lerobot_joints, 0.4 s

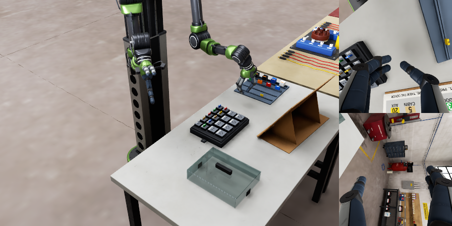R joints 31 -1 141 0 -100 -1, 504 -469 1258, 85 -49 -17, 15 -8 99, 126, tips 0 -75 146, 12 74 147, -12 74 147. L joints -9 3 100 -32 -90 -111, 496 197 937, -4 -10 -99, 45 89 -11, 19, tips 0 19 146, 12 -18 146, -12 -17 147. Torso joints 763. Base. Camera 1425 -1189 1966, -61 54 -58, 68 73 -4
{"right_j1.pos": 30.7, "right_j2.pos": -1.0, "right_j3.pos": 141.0, "right_j4.pos": 0.4, "right_j5.pos": -99.7, "right_j6.pos": -0.5, "right_grip.pos": 100, "right_thumb_x.pos": 0.0, "right_thumb_y.pos": -74.9, "right_thumb_z.pos": 145.6, "right_index_x.pos": 11.5, "right_index_y.pos": 73.7, "right_index_z.pos": 146.7, "right_middle_x.pos": -11.5, "right_middle_y.pos": 73.7, "right_middle_z.pos": 146.7, "left_j1.pos": -9.3, "left_j2.pos": 2.6, "left_j3.pos": 99.6, "left_j4.pos": -31.9, "left_j5.pos": -90.3, "left_j6.pos": -111.0, "left_grip.pos": 15, "left_thumb_x.pos": 0.0, "left_thumb_y.pos": 18.6, "left_thumb_z.pos": 145.6, "left_index_x.pos": 11.5, "left_index_y.pos": -17.5, "left_index_z.pos": 146.2, "left_middle_x.pos": -11.5, "left_middle_y.pos": -17.4, "left_middle_z.pos": 146.5, "t1.pos": 762.7, "forward.pos": 0.0, "left.pos": 0.0, "turn_left.pos": 0.0}

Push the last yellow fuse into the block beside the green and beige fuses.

{"right_j1.pos": 30.7, "right_j2.pos": -1.0, "right_j3.pos": 141.0, "right_j4.pos": 0.4, "right_j5.pos": -99.7, "right_j6.pos": -0.5, "right_grip.pos": 100, "right_thumb_x.pos": 0.0, "right_thumb_y.pos": -74.8, "right_thumb_z.pos": 145.6, "right_index_x.pos": 11.5, "right_index_y.pos": 73.6, "right_index_z.pos": 146.8, "right_middle_x.pos": -11.5, "right_middle_y.pos": 73.6, "right_middle_z.pos": 146.8, "left_j1.pos": 4.2, "left_j2.pos": 6.6, "left_j3.pos": 94.3, "left_j4.pos": -33.4, "left_j5.pos": -93.0, "left_j6.pos": -105.2, "left_grip.pos": 15, "left_thumb_x.pos": 0.0, "left_thumb_y.pos": 18.5, "left_thumb_z.pos": 145.5, "left_index_x.pos": 11.5, "left_index_y.pos": -17.2, "left_index_z.pos": 146.3, "left_middle_x.pos": -11.5, "left_middle_y.pos": -17.5, "left_middle_z.pos": 146.6, "t1.pos": 762.7, "forward.pos": 0.0, "left.pos": 0.0, "turn_left.pos": 0.0}
